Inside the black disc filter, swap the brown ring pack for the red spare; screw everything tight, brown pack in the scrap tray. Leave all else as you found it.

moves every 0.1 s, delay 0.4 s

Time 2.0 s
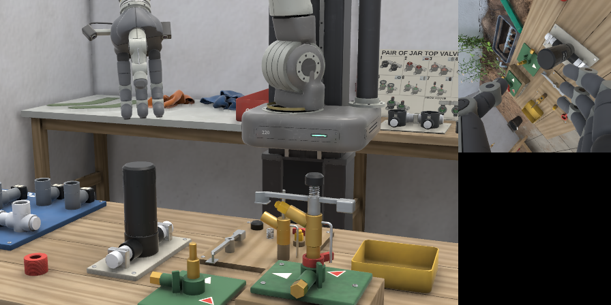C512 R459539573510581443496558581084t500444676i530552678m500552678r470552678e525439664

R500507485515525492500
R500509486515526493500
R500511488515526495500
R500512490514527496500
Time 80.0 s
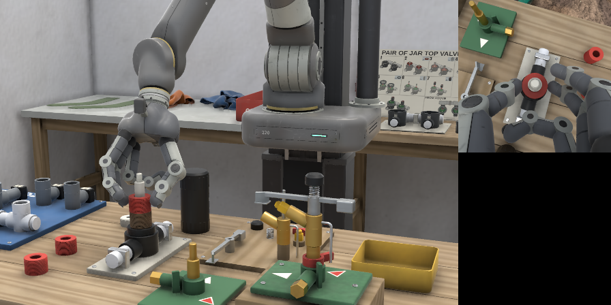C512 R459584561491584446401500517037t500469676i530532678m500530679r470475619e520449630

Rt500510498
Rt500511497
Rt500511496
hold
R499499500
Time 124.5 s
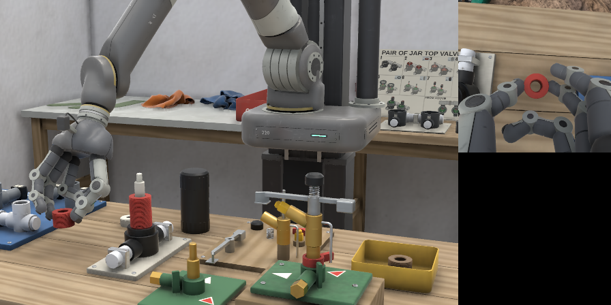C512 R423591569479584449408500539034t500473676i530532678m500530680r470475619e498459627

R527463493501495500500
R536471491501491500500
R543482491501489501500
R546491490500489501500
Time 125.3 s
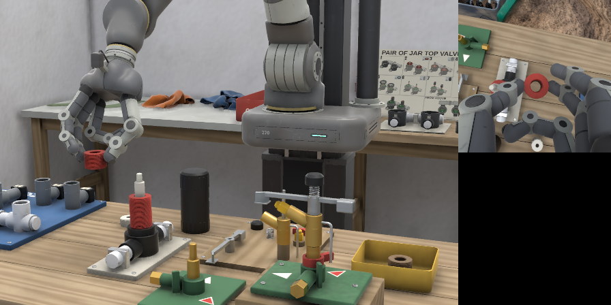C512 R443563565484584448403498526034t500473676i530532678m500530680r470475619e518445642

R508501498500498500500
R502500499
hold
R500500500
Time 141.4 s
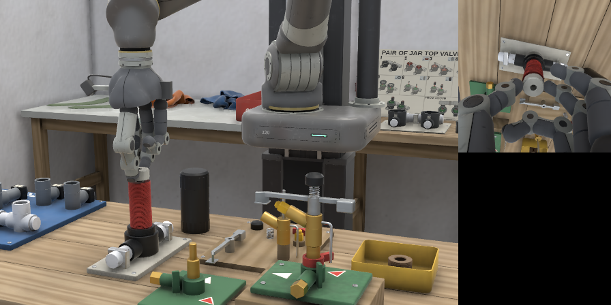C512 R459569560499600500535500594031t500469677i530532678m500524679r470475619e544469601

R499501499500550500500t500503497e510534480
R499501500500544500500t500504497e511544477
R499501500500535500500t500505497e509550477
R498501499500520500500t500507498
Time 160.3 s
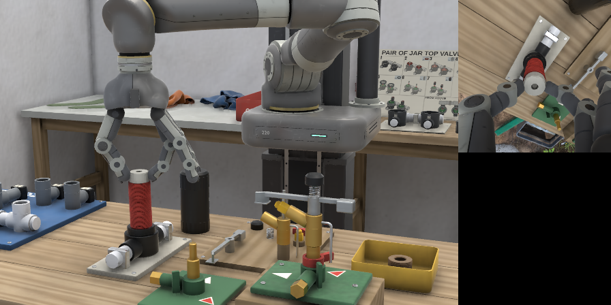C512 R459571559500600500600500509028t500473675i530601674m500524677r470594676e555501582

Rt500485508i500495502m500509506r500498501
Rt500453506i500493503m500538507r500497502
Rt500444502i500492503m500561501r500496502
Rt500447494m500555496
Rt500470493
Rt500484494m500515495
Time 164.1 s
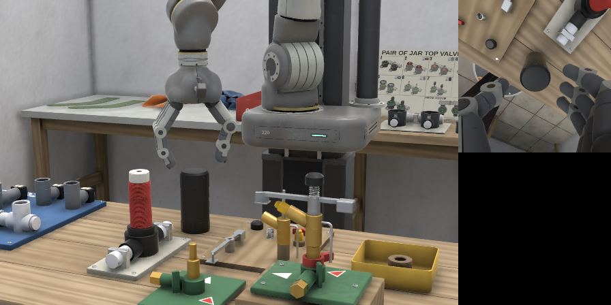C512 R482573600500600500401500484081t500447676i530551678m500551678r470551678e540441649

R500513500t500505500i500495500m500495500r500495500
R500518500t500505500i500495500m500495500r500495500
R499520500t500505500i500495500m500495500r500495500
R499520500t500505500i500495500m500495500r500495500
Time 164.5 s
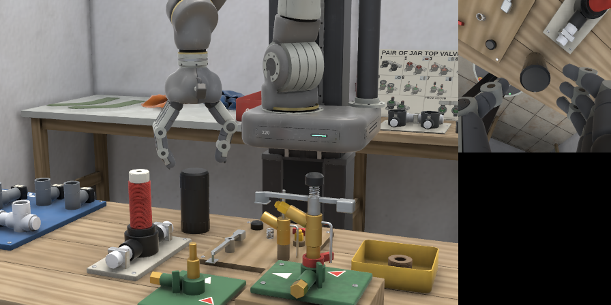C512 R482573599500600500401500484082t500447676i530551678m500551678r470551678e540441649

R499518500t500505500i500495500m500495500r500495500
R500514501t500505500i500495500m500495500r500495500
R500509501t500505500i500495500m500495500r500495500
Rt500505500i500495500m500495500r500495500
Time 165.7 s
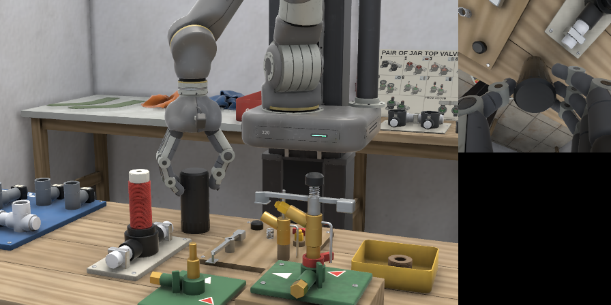C512 R482587600500600500401500484057t500459676i530534678m500539678r470533678e540446634

Ri500495500r500495500
Ri500495500r500495500
Ri500495500r500500499
R500497500500497500500i500495500r500501500
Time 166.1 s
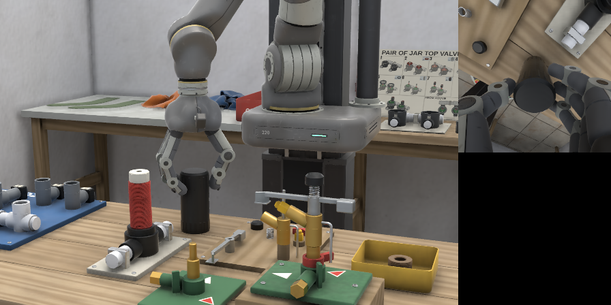C512 R482587600500600500401500484058t500458676i530528678m500540678r470527678e540446634

R500492499500493500500i500499500
R500484500500487500500t500510498i500496499m500495499r500494499
R500476500500480500500t500520495i500492497m500490498r500489497
R500474500500479500500t500527492i500488495m500486497r500485495
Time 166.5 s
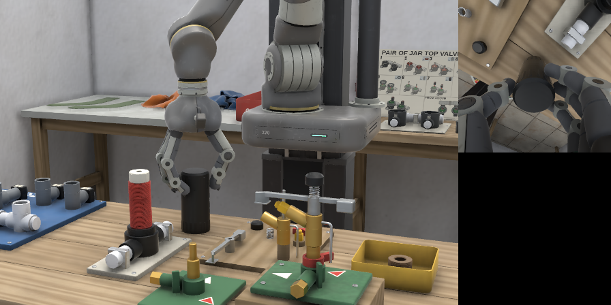C512 R482587600500600500401500484058t500458676i530523678m500539678r470524678e540446634

R500480500500485500500t500525493
R500489500500491500500t500525493i500487495m500486497r500484495
Ri500488496
hold
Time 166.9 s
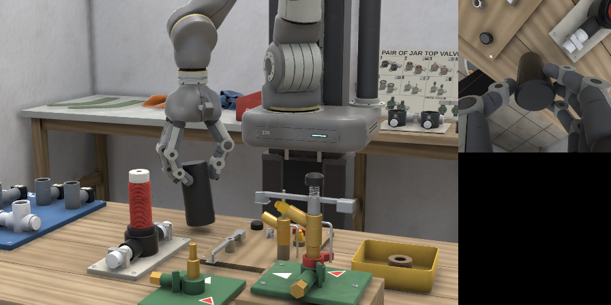C512 R482580599500600500406500465054t500460676i530521678m500537678r470524678e539442643

R500500500501500499500
hold
hold
hold
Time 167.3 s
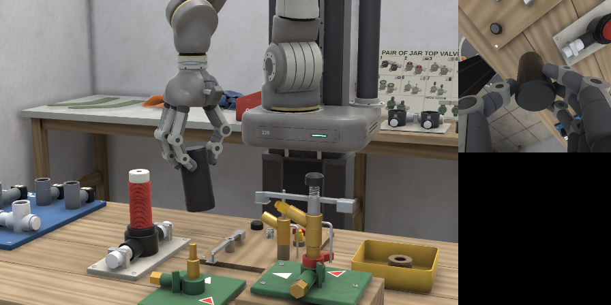C512 R482574600500600499413499450052t500461675i530520677m500537678r470523678e537440651

R500494500500495500500
R500486500500489500500
R500474500500480500500
R500465500500471500500
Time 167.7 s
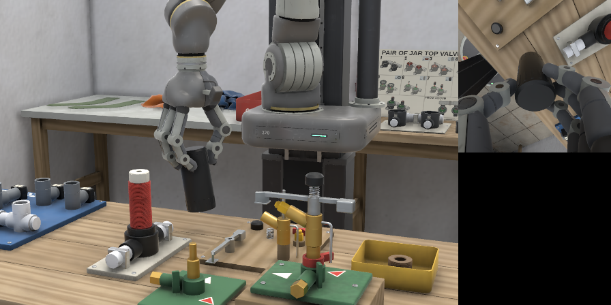C512 R482574600500600500413501450052t500461675i530520677m500537678r470523678e537441649

R499462499500466500500
R498462496500465500500e482500536
R497465492500464500500e486501522
R495470489501463500500e494501506
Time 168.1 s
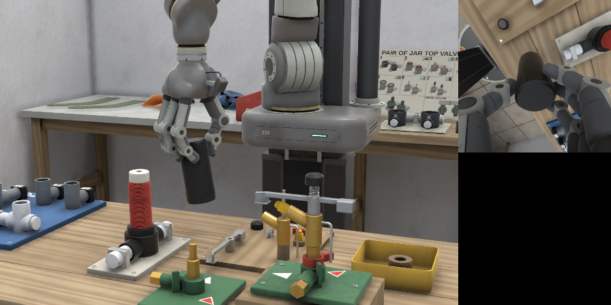C512 R482568599500600500423500436052t500461675i530520677m500537678r470523678e534439658

R492475486501464500500
R490479482501465500500
R489485480500468500500
R489491479500471500500
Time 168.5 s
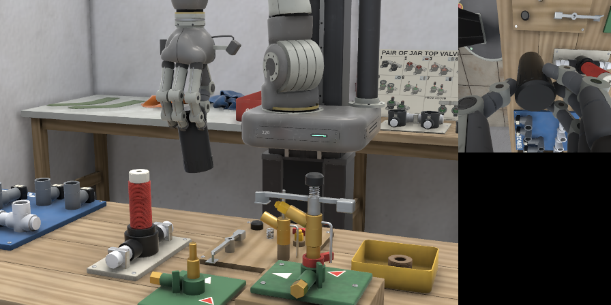C512 R481552598500600499467499406052t500461675i530520677m500537678r470523678e526439674

R488494478500472500500
R486497474500472500500
R484499471500470500500
R481501468500467500500
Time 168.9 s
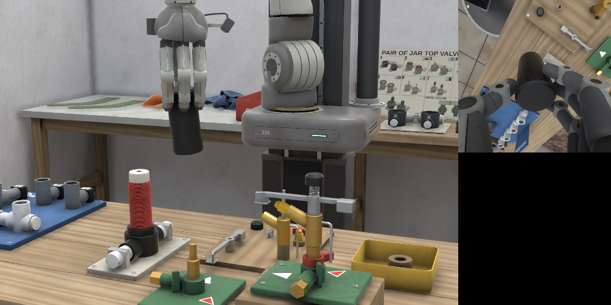C512 R477543592500600500513500401052t500461675i530520677m500537678r470523678e530438666

R479502465500465500500
R480502464499465500500
R481502466499467500500
R486501476499475501500
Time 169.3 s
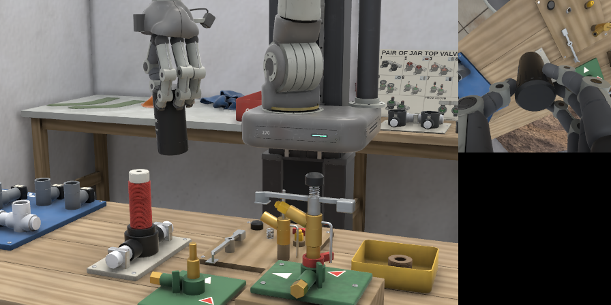C512 R472541581500600500554500416052t500461675i530520677m500537678r470523678e539442643

R491500485499485501500
R496499493499493501500
R499499498
R500499500499499500500
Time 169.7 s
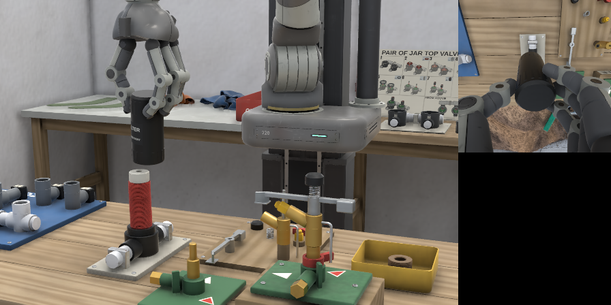C512 R462542564501600501591500459052t500461675i530520677m500537678r470523678e534449626

hold
hold
R500500500498501500500
R500500501497500499500
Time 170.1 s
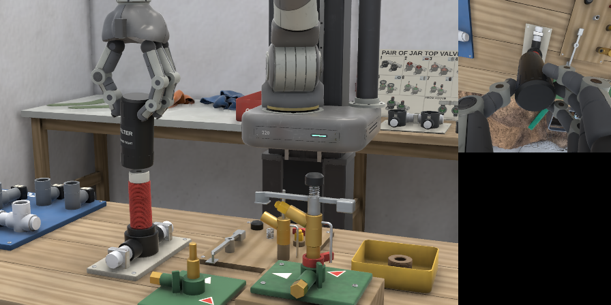C512 R460542559500600501596500472052t500461675i530520677m500537678r470523678e531451623

R499500502496500498500
R499500502496500498500
R499500502496500498500
R499500502495500498500
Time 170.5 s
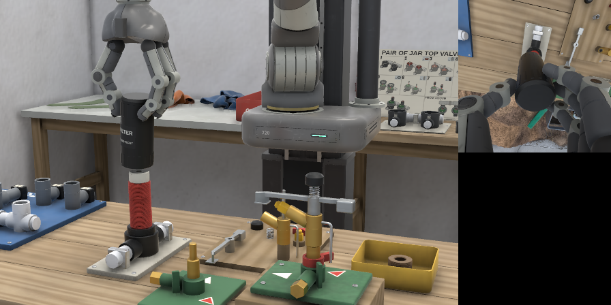C512 R460542559500600500596500473052t500461675i530520677m500537678r470523678e531451624

R499500502495500498500
R499500501496500498500
hold
hold
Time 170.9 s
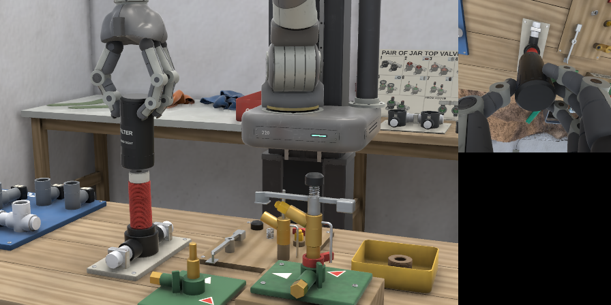C512 R459542560503600493596495473052t500461675i530520677m500537678r470523678e530449627

hold
hold
R500506501
R500513501
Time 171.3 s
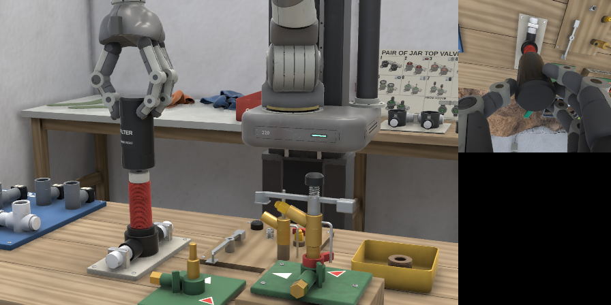C512 R459543560506599487596491473052t500461675i530520677m500537678r470523678e529448629

R500522500
R500529500
R500535500
R500536500
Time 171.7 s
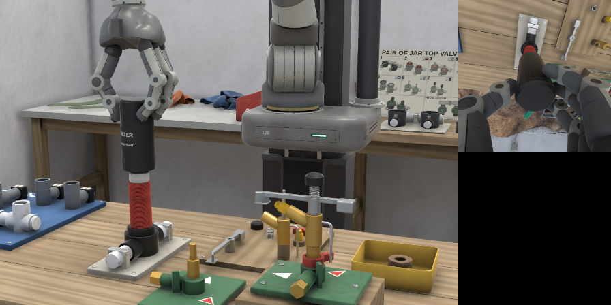C512 R459545560506599488596491474052t500461675i530520677m500537678r470523678e529448629

R500533500
R500528501e498508487
R500519500r500484494
R500512500
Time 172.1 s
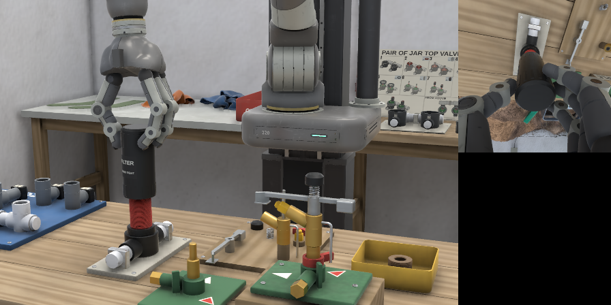C512 R459558560506599488596491474052t500461675i530520677m500537678r470523678e528451625

R500508501
R500507501
R500504500
R500502500
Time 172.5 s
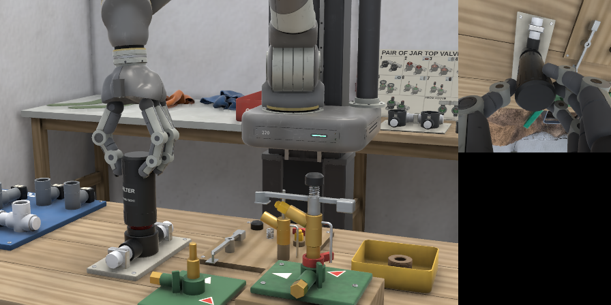C512 R459569560506599488596491474052t500461675i530520677m500537678r470523678e526454619

hold
hold
Rt500512498i500494499m500493499r500492498
Rt500501500i500499500m500499500r500499500
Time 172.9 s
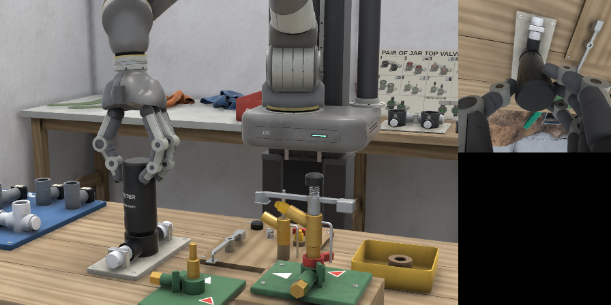C512 R459572560506599488596491474052t500461675i530520677m500537677r470523678e526455618

Rt500499500i500501500m500501500r500501500
Rt500497500i500503500m500503500r500503500
Rt500497500i500504500m500504500r500504500
Rt500492500i500513500m500508500r500512500
Rt500492500i500521500r500517500
Rt500496500i500518500m500503500r500516499
Rt500501500i500511500m500498500r500509500
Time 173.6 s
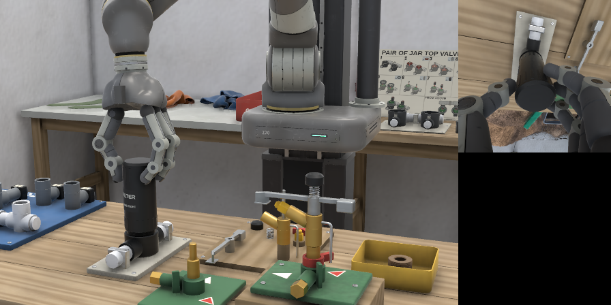C512 R459572560506599488596491474057t500459676i530522678m500539678r470526678e526455618

Rr500502500
R500500500501500500500i500501500
R500500499503500501500
R500500498505500503500
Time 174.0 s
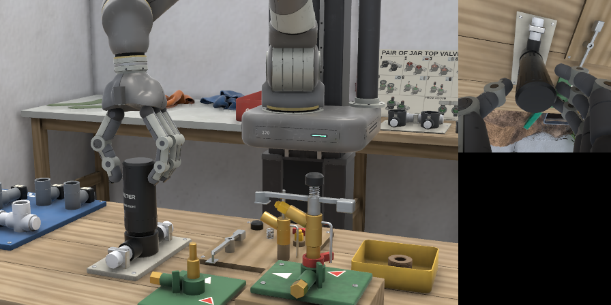C512 R459572560506599488596491474070t500452676i530541678m500545678r470542678e526455618

R501500498506500503500
R501500498506500503500
R500501498506500503500
R500501499504500502500
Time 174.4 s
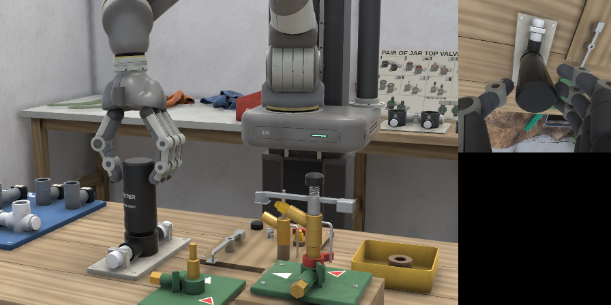C512 R459572560505599490596492473065t500454676i530542678m500543678r470542678e526456617

hold
hold
R500500500500499500500t500504500i500496500m500496500r500496500
R501500499500497500500t500505500i500495500m500495500r500495500
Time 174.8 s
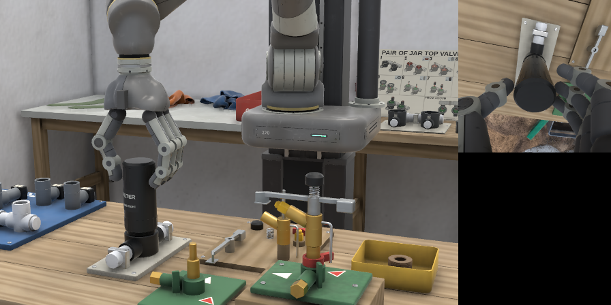C512 R459572560500600499596500473065t500454676i530542678m500543678r470542678e529458614

Rr500495500
Rt500505500i500495500m500495500r500495500
Rt500505500i500495500m500495500r500495500
Rt500500501i500495500m500500501r500495500
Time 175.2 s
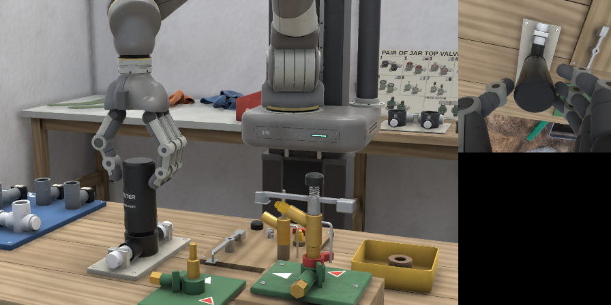C512 R459572559500600500597500474062t500456676i530541678m500541678r470541678e529458613

Rt500499500i500495500m500501500r500495500
Ri500495500r500495500
Ri500495500r500495500
Ri500495500r500495500
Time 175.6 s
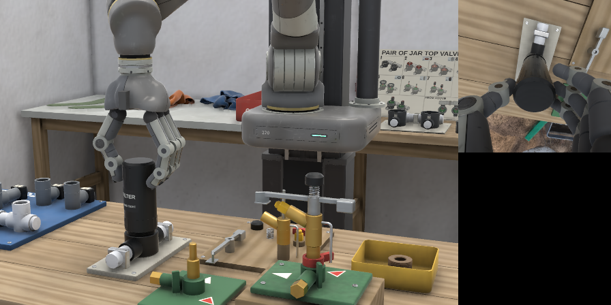C512 R459572559500600500597500475055t500460676i530535678m500538678r470535678e529458613

Ri500495500r500495500
Ri500495500r500495500
Ri500495500r500495500
Ri500495500r500495500
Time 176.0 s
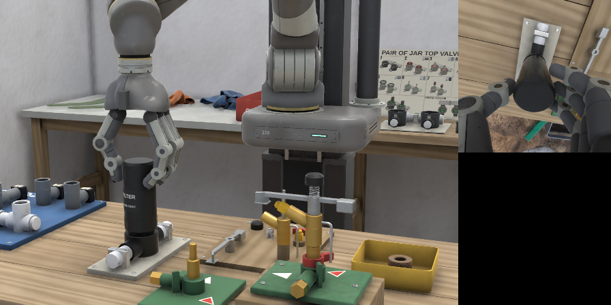C512 R459572559500600500597500475057t500458676i530530678m500539678r470529678e529458613

R500500501500502500500i500495500r500495500
R499500501500505500500t500505499i500498499m500498499r500498499
R499500500500514500500t500515497i500495498m500493499r500494498
R499500500500525500500t500524494i500491497m500488498r500489496e508506491
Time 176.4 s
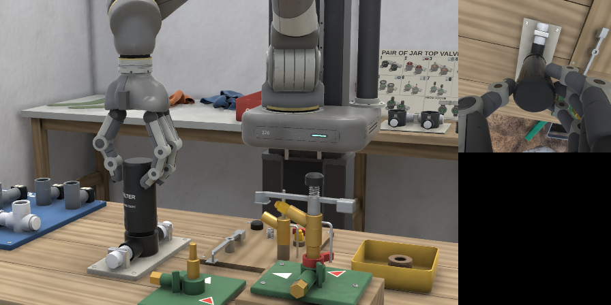C512 R459572559500600500597500475057t500458676i530525678m500539678r470525678e529458613

R500500500500538500500t500525493i500489496m500487498r500486495
R500500500500547500500t500525493i500487496m500485497r500485495
R500500500500550500500m500485497e517513484
R500500500500551500500i500487496
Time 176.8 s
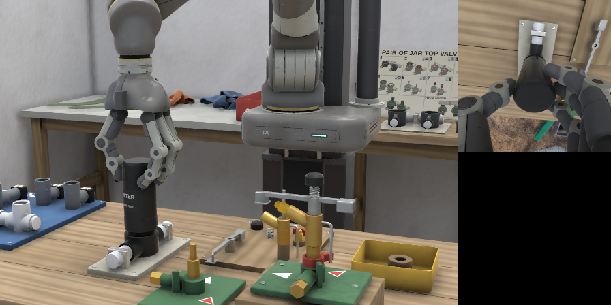C512 R459572559500600500594500465055t500460676i530523678m500538678r470523678e530459613

R500500500500552500500e518517482
R500500500500552500500
R500500500501552500500e517521482
R500500500500551500500
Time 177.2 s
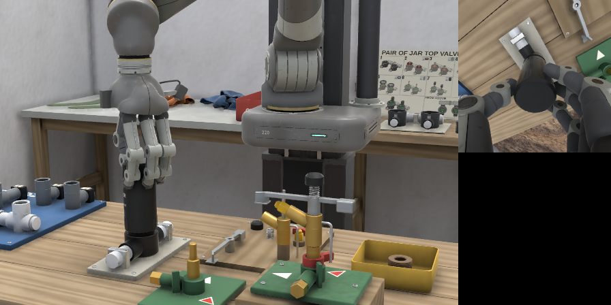C512 R459572560500600500553500415052t500462675i530522678m500538678r470522678e536463607

R500500500500551500500e516524482
R500500500500552500500
R500500500500551500500e514529481
R500500500500551500500
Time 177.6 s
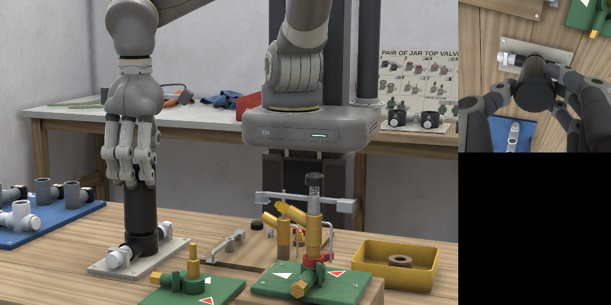C512 R459573560500600500466500406052t500462675i530522678m500537678r470521678e544471599

R500500500500552500500
R499500500500551500500e508531485
R499500500500551499500
R499500500500551500500e505533486
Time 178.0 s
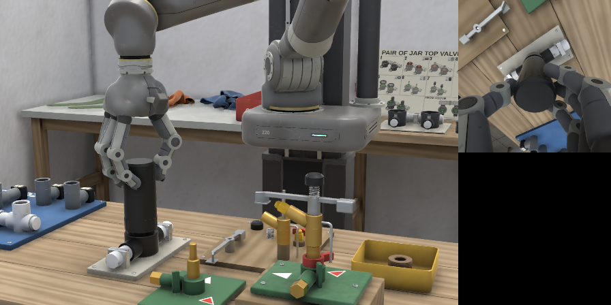C512 R459573560500600500414500449052t500462675i530522678m500537678r470521678e551482591

R499500500500552500500
R500500500500552500500e502533489
R499500500500551499500
R499500500500551499500e497533491
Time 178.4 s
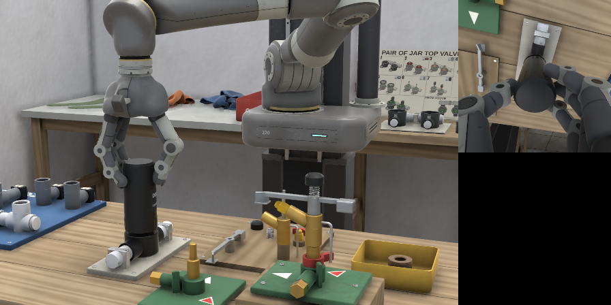C512 R459573560500600500406500534052t500462675i530522678m500537678r470521678e554496585

R499500500500552500500
R500500500500552500500
R500500501500551500500e493533494
R499500501500551500500
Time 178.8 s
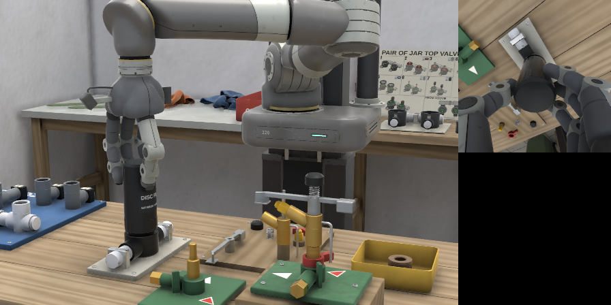C512 R459573559500600500449500586052t500462675i530522678m500537678r470521678e556510580

R499500501500552500500
R500500501499551499500
R500500500500544499500
R500500500500534500500e496508499
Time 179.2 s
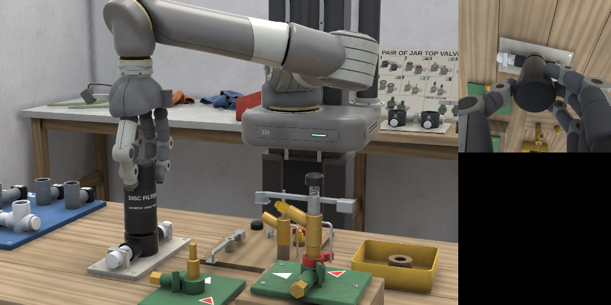C512 R459573559500600500535500594052t500462675i530522678m500537678r470521678e554525577

R500500500500519500500
R500500500500506500500
R500500500500501500500
hold
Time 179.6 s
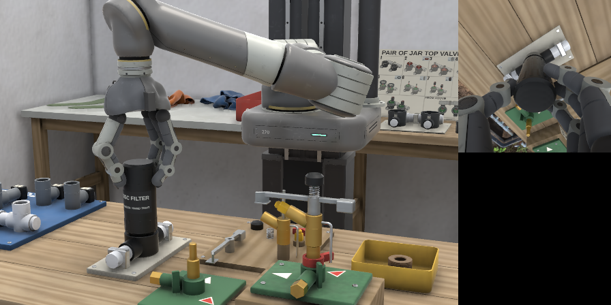C512 R459573559500600500588500548052t500462675i530522678m500537678r470521678e551537576

Rt500519495i500490497m500489498r500491497
R500500501500498500500t500506499i500497499m500496500r500497499
R500500501500497500500t500499500i500501500m500501500r500501500
Rt500498500i500502500m500502500r500502500
Rt500497500i500503500m500503500r500503500
